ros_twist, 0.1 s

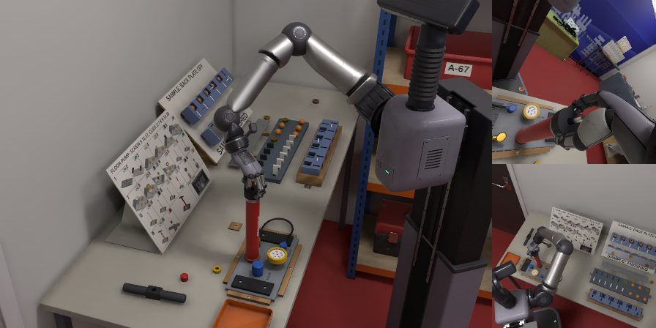R 430 -129 254, -1 -1 -100, -33 94 -1, 41, tips 12 11 105, 20 65 106, 6 65 105, -9 36 47. Base. Camera 814 1074 1126, -25 -81 -53, -96 29 0

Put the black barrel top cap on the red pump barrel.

twist: {linear: {x: 0.001, y: 0.001, z: -0.007}, angular: {x: 0.00, y: 0.00, z: 0.00}}
gripper: {position: 0.026}
thumb: {thumb_x: 0.000, thumb_y: 0.000, thumb_z: 0.000}
index: {index_x: 0.000, index_y: 0.000, index_z: 0.000}
middle: {middle_x: -0.005, middle_y: -0.009, middle_z: -0.002}
ring: {ring_x: 0.000, ring_y: 0.000, ring_z: 0.000}
cmd_vel: {linear: {x: 0.000, y: 0.000}, angular: {z: 0.00}}
